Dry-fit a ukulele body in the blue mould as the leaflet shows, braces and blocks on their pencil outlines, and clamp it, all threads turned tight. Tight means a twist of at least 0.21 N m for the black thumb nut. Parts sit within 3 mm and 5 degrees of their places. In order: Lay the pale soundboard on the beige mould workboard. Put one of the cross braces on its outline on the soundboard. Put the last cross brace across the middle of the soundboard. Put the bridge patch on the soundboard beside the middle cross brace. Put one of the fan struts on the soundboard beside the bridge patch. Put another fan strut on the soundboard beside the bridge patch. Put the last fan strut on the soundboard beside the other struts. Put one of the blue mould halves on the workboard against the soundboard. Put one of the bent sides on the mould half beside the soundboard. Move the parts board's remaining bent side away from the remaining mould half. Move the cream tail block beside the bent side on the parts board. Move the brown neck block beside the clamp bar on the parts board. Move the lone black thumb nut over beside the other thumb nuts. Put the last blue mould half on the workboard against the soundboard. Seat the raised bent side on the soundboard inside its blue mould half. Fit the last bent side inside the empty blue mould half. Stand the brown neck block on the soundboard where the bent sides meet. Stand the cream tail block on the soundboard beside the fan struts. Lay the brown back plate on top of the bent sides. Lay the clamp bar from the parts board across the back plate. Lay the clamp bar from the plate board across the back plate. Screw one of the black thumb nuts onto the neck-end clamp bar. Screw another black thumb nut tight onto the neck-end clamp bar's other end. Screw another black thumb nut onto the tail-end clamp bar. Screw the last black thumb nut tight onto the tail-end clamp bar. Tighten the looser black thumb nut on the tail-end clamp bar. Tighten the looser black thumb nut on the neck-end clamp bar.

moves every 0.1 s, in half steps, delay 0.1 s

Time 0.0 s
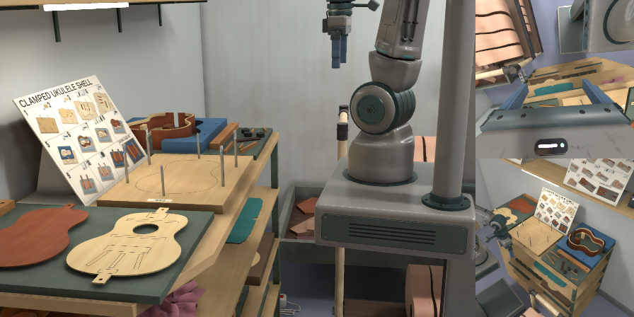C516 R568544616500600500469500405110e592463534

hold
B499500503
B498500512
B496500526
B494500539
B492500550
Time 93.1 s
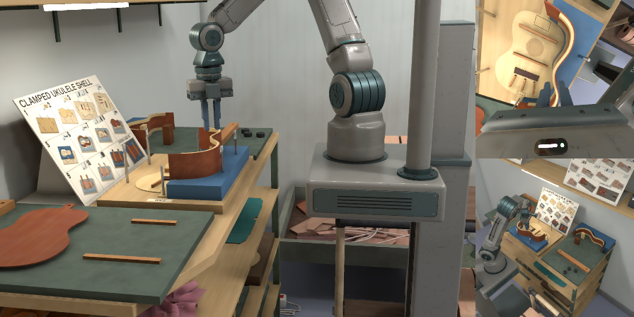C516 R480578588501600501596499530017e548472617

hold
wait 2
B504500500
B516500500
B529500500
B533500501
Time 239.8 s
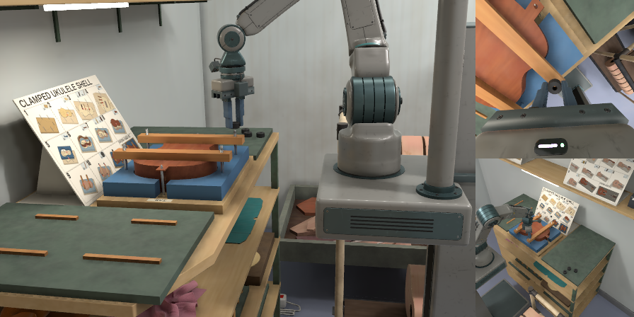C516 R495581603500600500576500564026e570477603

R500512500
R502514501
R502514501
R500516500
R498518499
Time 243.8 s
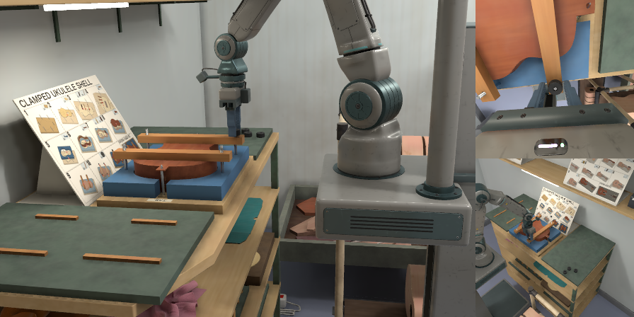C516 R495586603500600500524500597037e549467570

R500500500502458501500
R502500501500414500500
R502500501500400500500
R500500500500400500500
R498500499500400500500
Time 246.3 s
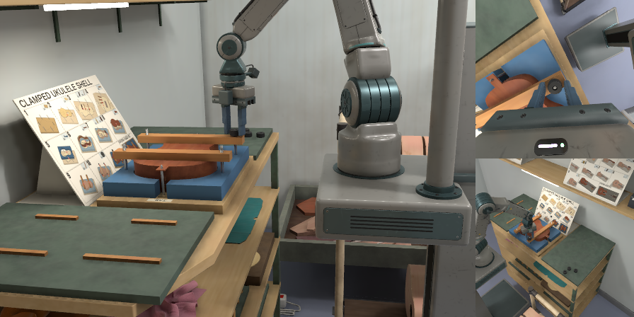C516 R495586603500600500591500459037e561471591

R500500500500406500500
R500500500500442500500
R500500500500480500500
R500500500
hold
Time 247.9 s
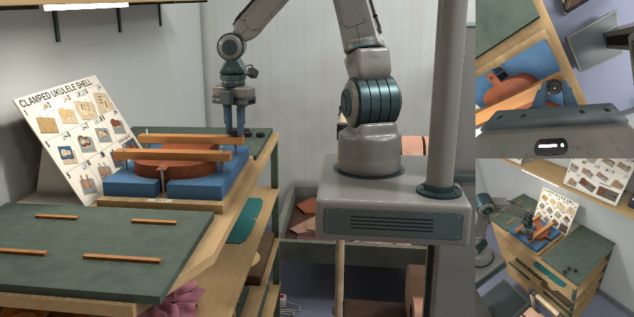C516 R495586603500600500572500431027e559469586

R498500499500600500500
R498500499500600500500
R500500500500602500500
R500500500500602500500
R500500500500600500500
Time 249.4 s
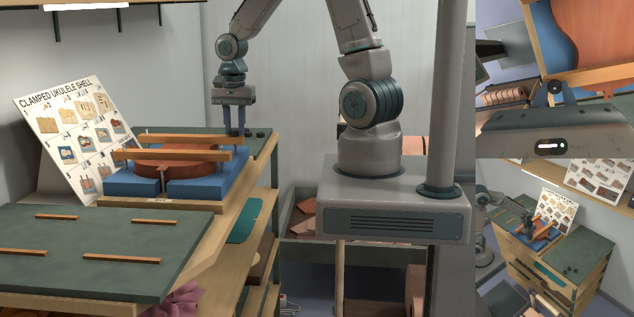C516 R495586603500600500412500548027e551467572

R498500499500600500500
R500500500500602500500
R500500500500602500500
R500500500500600500500
R500500500500594500510
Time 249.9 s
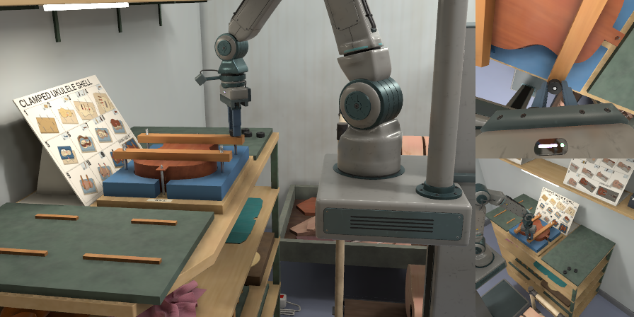C516 R495586603500600500489500599027e549467570

R498500499500558500500
R498500499500520500500
hold
hold
hold
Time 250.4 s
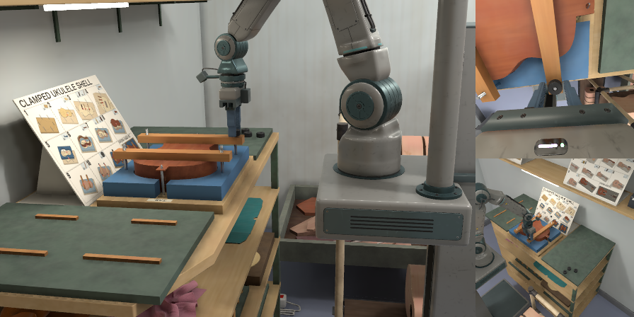C516 R495586603500600500524500597037e549467569

R502500501500456500500
R502500501500414500500
R500500500500400500500e511500513
R500500500500400500500
R500498500500400500500
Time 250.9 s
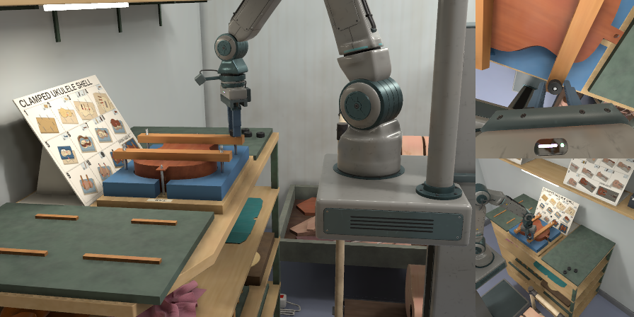C516 R495586603500600500456500590037e550467571

R500498500500400500500
R500500500500400500500
R500502500500398500500
R500500500500398500500
R500500500500400500500e509500517
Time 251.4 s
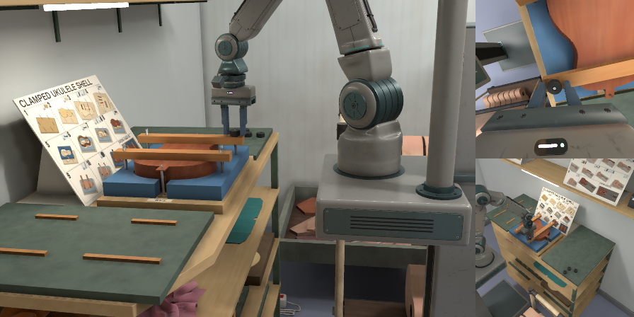C516 R495586603500600500401500515037e552467573

R500500500500400500500
R500500500500400500500
R500500500500400500500
R500500500500400500500
R500500500501400498500
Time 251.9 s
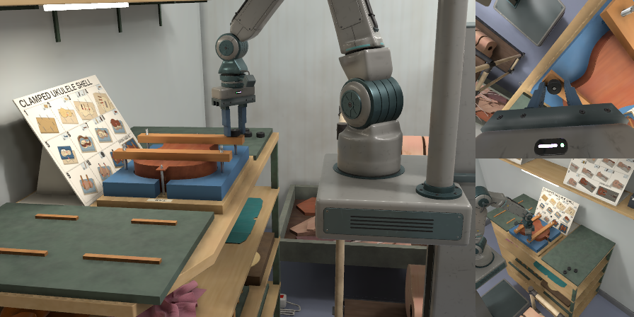C516 R495586603499600500430500428037e554467577

R500500500501400498500e511504520
R500500500500398500500
R501500503500398500500
R500500500500400500500
R500500500500400500500
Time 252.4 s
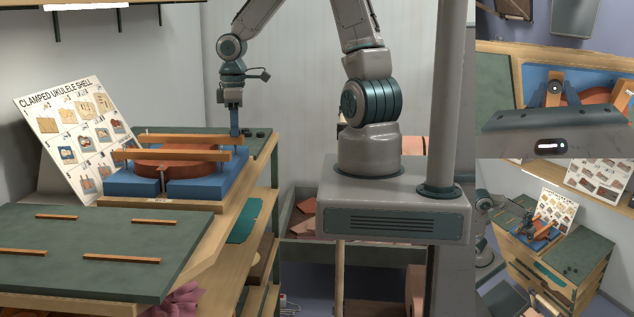C516 R495586603500600500519500402037e557468582

R500500500500400500500e514508527
R500500500500400500500
R500500500500400500500
R500498500500400500500
R500500500500400500500e518514536
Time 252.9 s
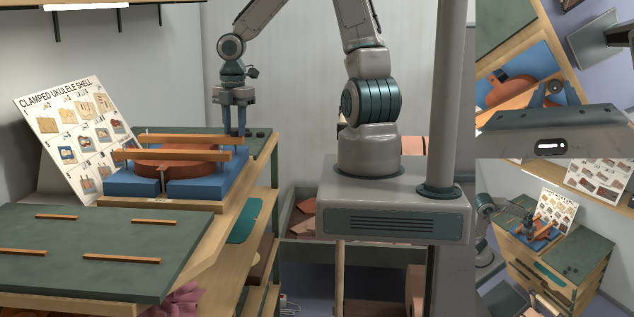C516 R495586603500600500591500459037e561471590

R500500500500406500500
R500500500500442500500
hold
hold
R500500500500500500500
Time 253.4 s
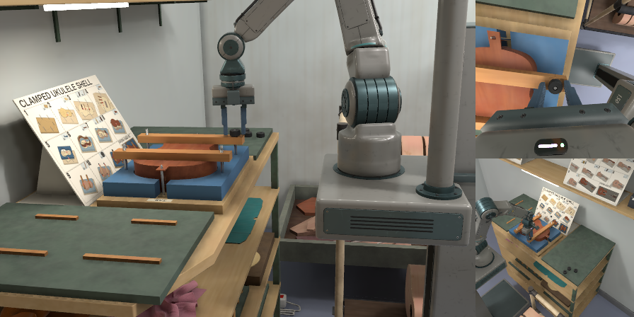C516 R495586603500600500600500503037e564473595

R502500501
hold
R500500500500500500486
hold
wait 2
R500500500500508500495
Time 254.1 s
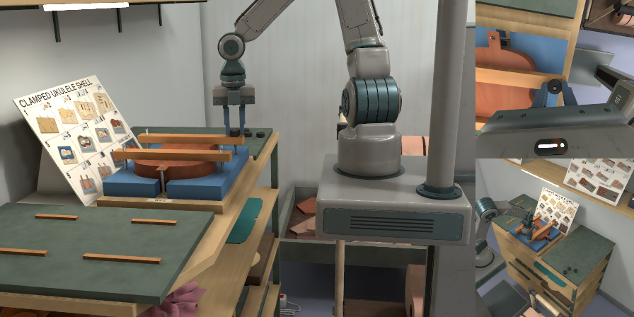C516 R495586603500600500600500503027e564473595

R500500500500544500500
R498500499500580500500
R498500499500596500500e484486468
R498500499500600500500
R498500499500602500500
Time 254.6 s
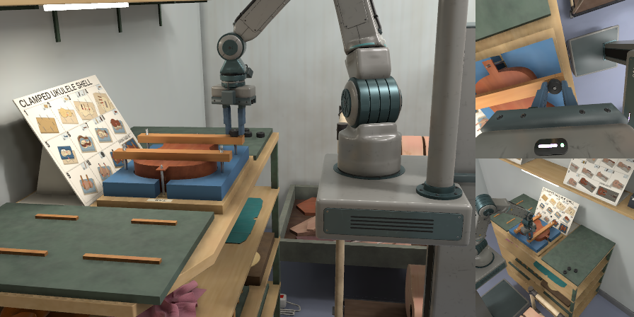C516 R495586603500600500584500446027e560470588

R498500499500602500500
R498500499500600500500
R498500499500600500500
R498500499500600500500e491496483
R498500499500600500500
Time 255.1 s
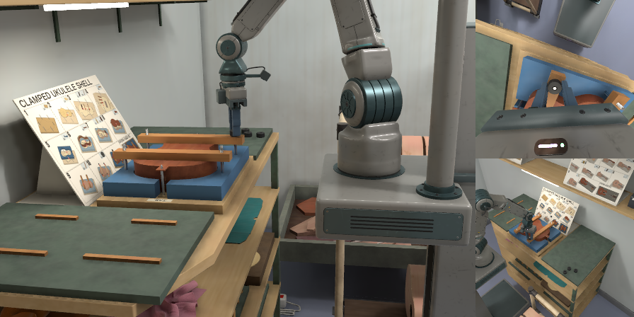C516 R495586603500600500504500400027e556468581

R498500499500600500500
R498500499500602500500
R498500499500602500500
R498500499500600500500
R498500499500600500500
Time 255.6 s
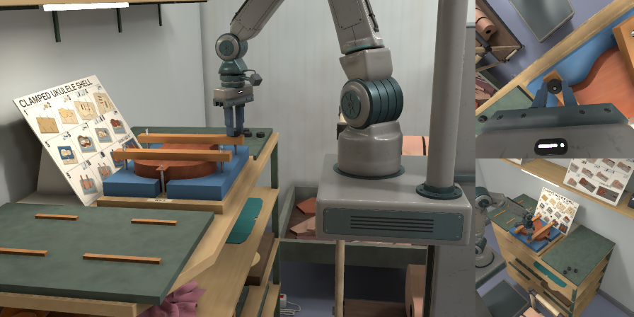C516 R495586603500600500420500440027e553467576

R500500500500600500500e496498491
R500500500500600500500
R500500500500600500500
R498500499500600500500
R498500499500600500500
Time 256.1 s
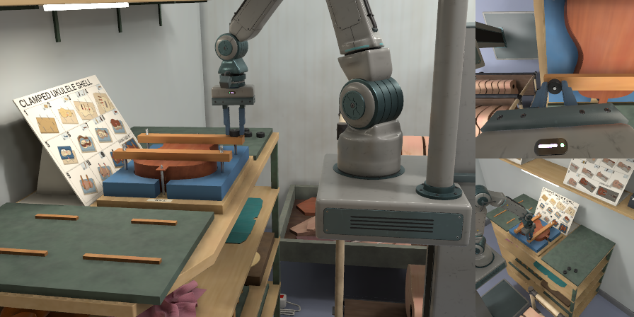C516 R495586603500600500405500530027e551467573

R500500500500602500500
R500500500500602500500
R500500500500600500500
R500498500500600500500e499498495
R500498500500602500500
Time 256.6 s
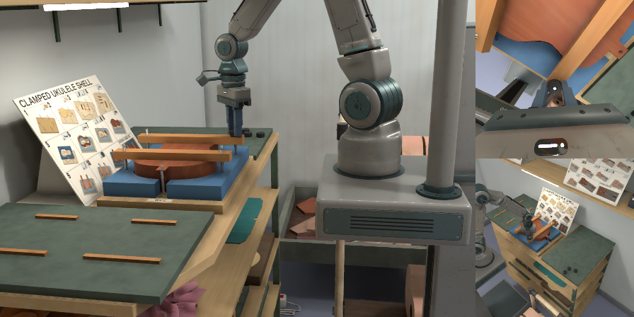C516 R495586603500600500470500595027e550467570

R500498500500594500510
R500498500500558500500
hold
R500500500
R500502500500500500500
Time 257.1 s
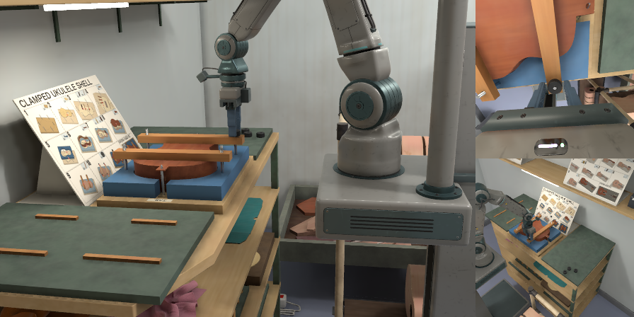C516 R495586603500600500524500597037e549466569

hold
hold
hold
R500498500500458500500
R500498500500414500500
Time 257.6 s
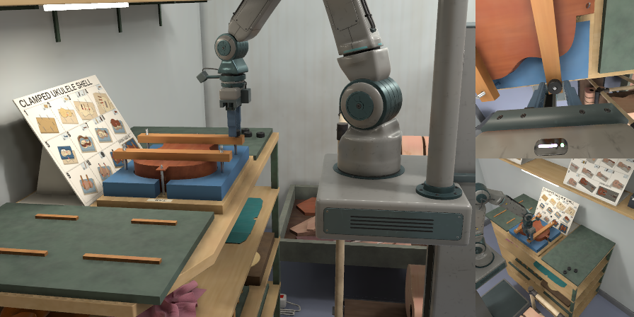C516 R495586603500600500512500599037e549467570

R500500500500400500500
R500500500500400500500
R500500500500400500500
R500500500500398500500e510500515
R500500500500398500500
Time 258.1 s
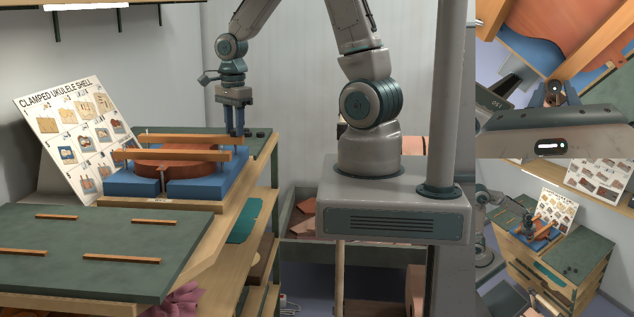C516 R495586603500600500425500567037e551467572

R500500500500400500500
R500500500500400500500
R500500500500400500500
R500500500500400500500
R500500500500400500500
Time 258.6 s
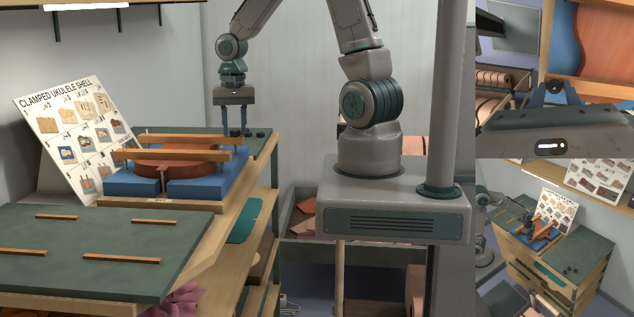C516 R495586603500600500403500478037e553467575

R500500500500400500500e511502518
R502500501500398500500
R502500501500398500500
R500500500501400498500
R498500499501400498500
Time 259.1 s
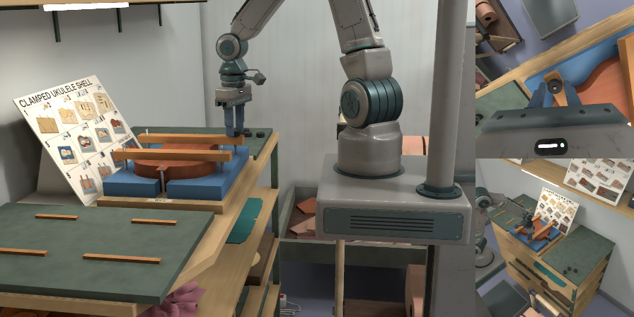C516 R495586603500600500462500407037e555467579

R500500500500400500500e513506521
R502500501500400500500
R502500501500400500500
R498500499500400500500
R498500499500400500500e513508529
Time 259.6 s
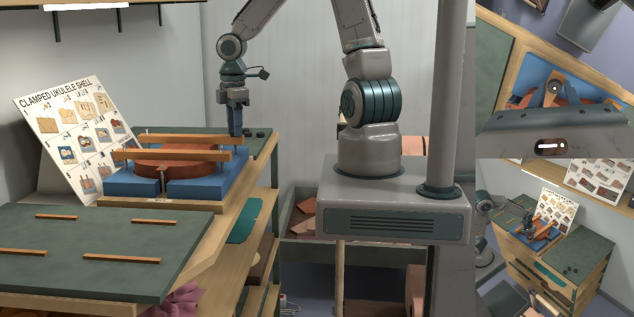C516 R495586603500600500554500416037e558469584

R500500500500400500500
R502500501500400500500
R500500500500400500500
R500500500500406500500e517516538
R500500500500442500500
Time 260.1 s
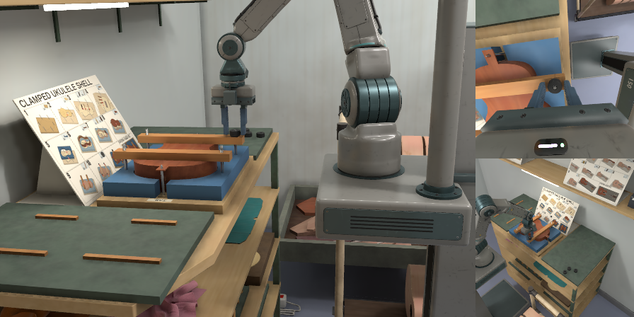C516 R495586603500600500600500494037e563472594

R500500500500480500500
hold
R500500500
R501500503500502500486
R500500500
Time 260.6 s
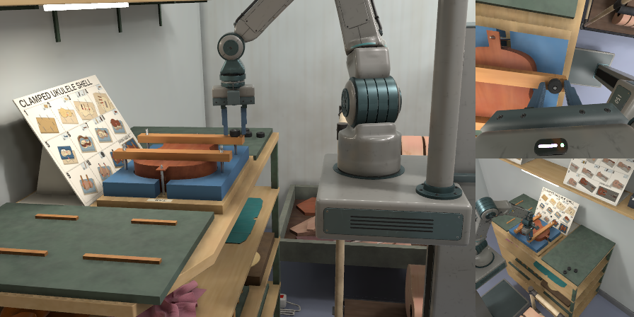C516 R495586603500600500600500503029e563473595

hold
hold
R498500499500506500500
R498500499500542500495
R498500499500580500500
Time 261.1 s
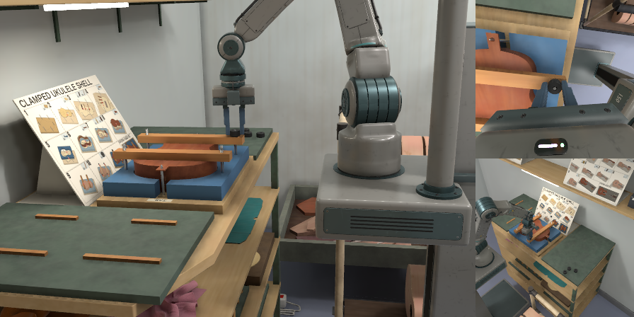C516 R495586603500600500599500489027e562472593

R498500499500598500500
R498500499500600500500
R498500499500600500500
R498500499502602501500e489492475
R498500499502602501500
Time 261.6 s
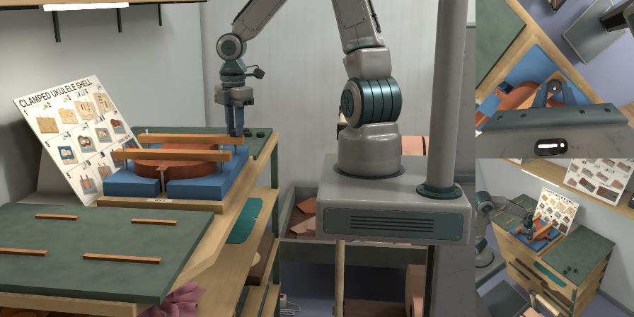C516 R495586603500600501550500413027e558469584

R498500499499602502500
R498500499499600502500
R498500499500600500500
R498500499500600500500
R498500499500600500500
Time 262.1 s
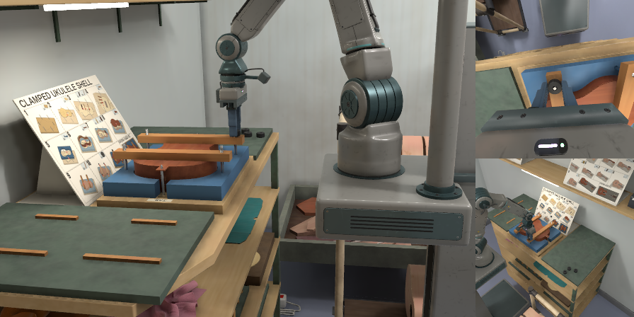C516 R495586603500600500466500406027e555468579

R498500499500602500500
R498498499500602500500
R498498499500600500500e498498492
R498498499500600500500
R500498500500600500500
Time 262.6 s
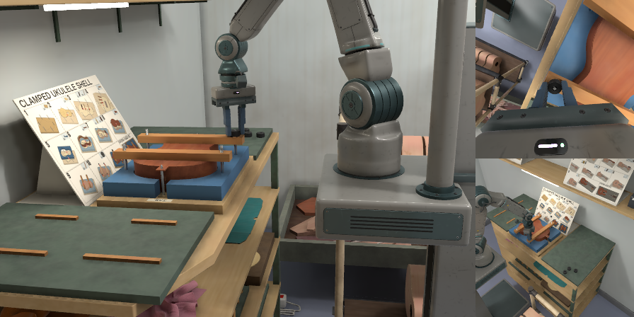C516 R495586603500600500401500483027e553467575

R500498500502600501500
R500498500502602501500
R500498500499602502500
R500498500499600502500
R500498500500600500500
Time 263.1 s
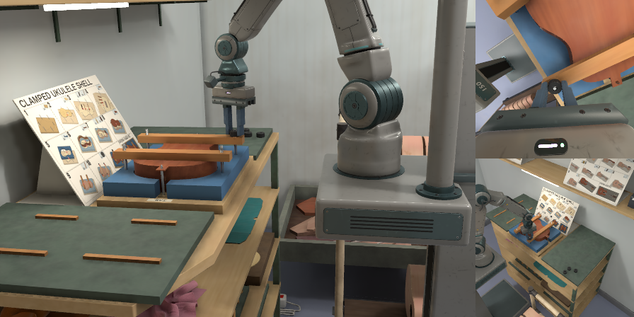C516 R495586603500600500423500564027e551467572

R500498500500600500500
R500498500500600500500
R500498500500602500500
R500498500500594500510e499498497
R500498500500558500500
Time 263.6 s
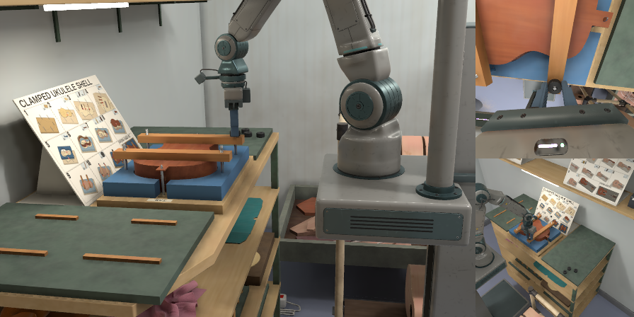C516 R495586603500600500515500599037e549467569

R500500500500520500500
hold
R501500498
hold
hold
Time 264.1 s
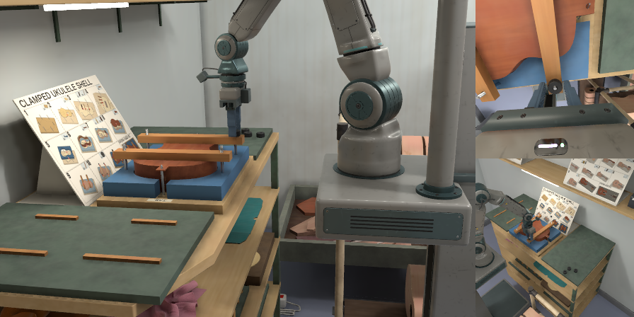C516 R495586603500600500524500597037e549466569

hold
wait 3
R500482504500498500500
R501466510500494500500
R503468527500480500500
R503482546500464500500
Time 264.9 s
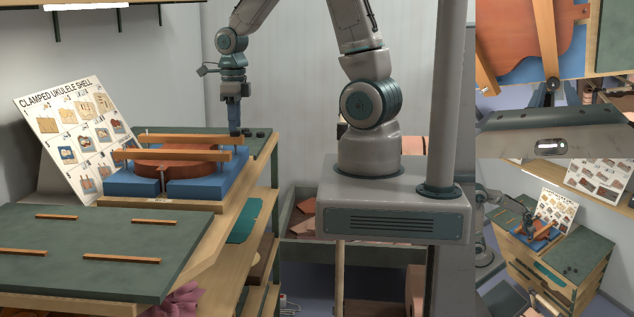C516 R495581606500600500517500599037e552466568

R504494569500448500500
R506502582500436500505
R507506587500432500500
R506506589500432500500
R506506589500432500500
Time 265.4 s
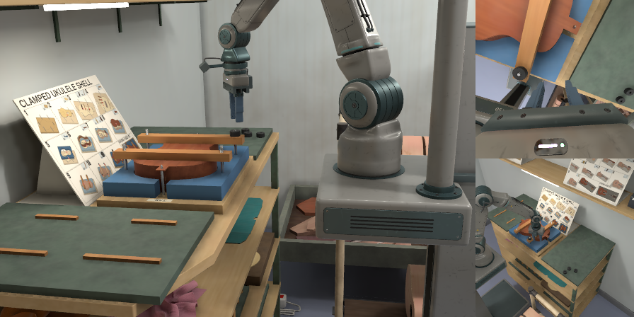C516 R497581627500600500460500592042e549469580

R506506589500430500500
R506508589502430501500e502528564
R506510589502430501500
R506514589500432500500
R504518588500432500500
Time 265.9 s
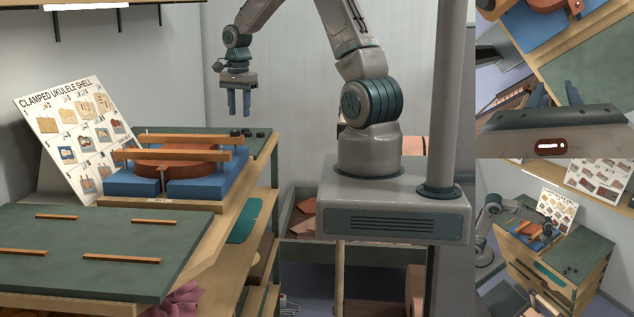C516 R499583652500600499412500548042e549477597

R506524589502430501500
R506526589502430501500
R506530589502432501500
R504534588500432500500e512560572
R505536586500432500500e512566572
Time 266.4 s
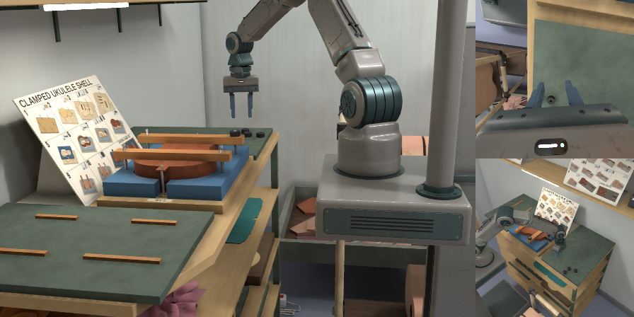C516 R501591676500600499401500484042e550492617

R506536589502432501500e509572565
R504538588502430501500
R505538586502432501500
R507534583502436501500
R505530575503442499500
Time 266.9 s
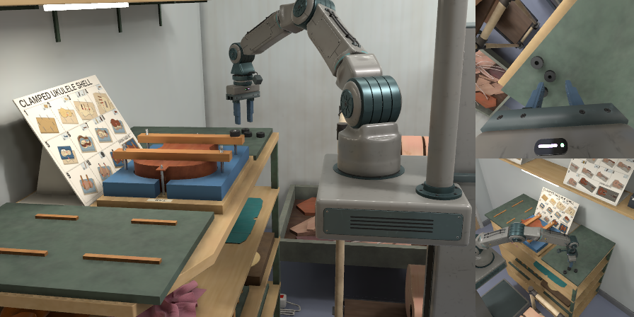C516 R503601700500600499430499428042e551514633

R502524557503456499500
R501516535500470500500
R502506517500486500500
hold
hold
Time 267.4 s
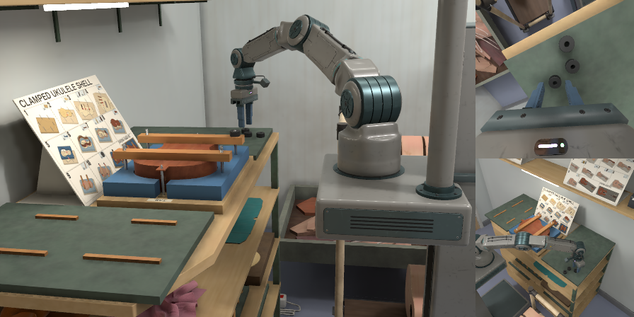C516 R504605709500600499450500414042e549525637

hold
R500506500500504500500
R498512499500508500500
R498518499500508500500
R500522500500506500500
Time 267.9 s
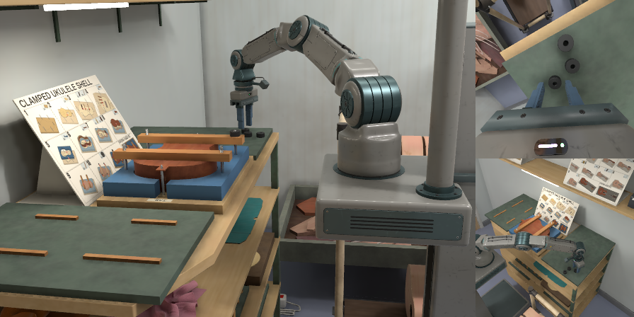C516 R504607709500600500446500416042e549526638

R500520500
R498516499
R498508499
hold
hold
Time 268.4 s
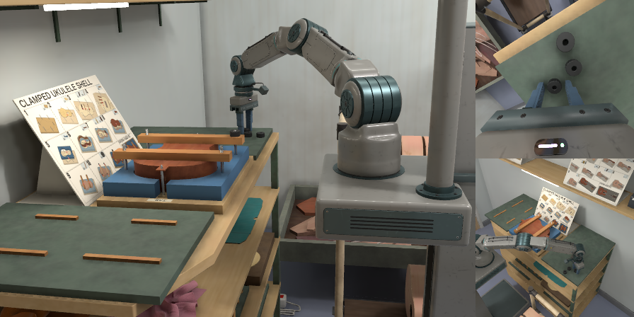C516 R503611709500600500445500416042e548527638

R500500500500500500460
R500500500500500500460
R501500498500500500473
hold
hold
